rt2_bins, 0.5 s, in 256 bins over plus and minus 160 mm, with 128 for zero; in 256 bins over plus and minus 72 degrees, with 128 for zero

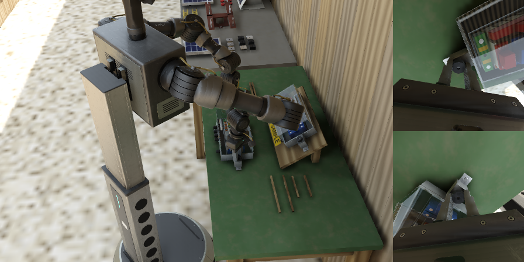R 320 -239 49, 0 0 -100, -97 -25 0, 24. L 512 24 49, 0 0 -100, -96 -29 0, 24. Base. Camera -591 -1209 1329, 45 62 -65, 78 -62 -5

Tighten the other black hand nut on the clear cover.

0 128 127 128 128 128 28 255 128 128 128 128 128 31 255 128 128 128
